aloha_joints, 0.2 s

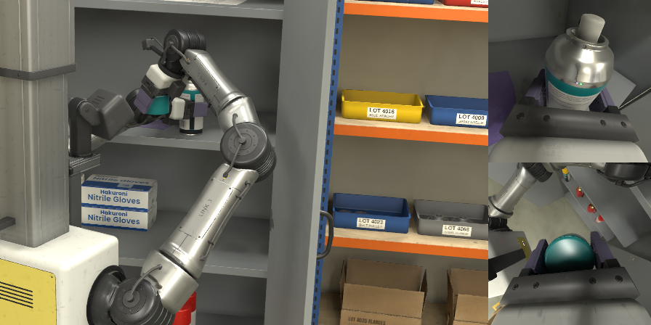R joints 137 19 -86 71 -41 88 -14, 439 1 504, 10 53 -84, 99 -17 1, 65. L joints 100 18 -62 69 -135 49 36, 748 61 431, 93 -36 -12, -36 -93 1, 66. Torso joints 121. Base. Camera -1165 -1003 917, 87 41 -28, 44 -90 5
[1.743, 0.315, -1.078, 1.206, -2.359, 0.864, 0.624, 0.70, 2.399, 0.332, -1.504, 1.237, -0.721, 1.534, -0.243, 0.70, 0.121, 0.000, 0.000, 0.000]

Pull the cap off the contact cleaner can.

[1.744, 0.312, -1.078, 1.201, -2.359, 0.862, 0.623, 1.00, 2.399, 0.332, -1.504, 1.236, -0.721, 1.535, -0.243, 0.59, 0.121, 0.000, 0.000, 0.000]
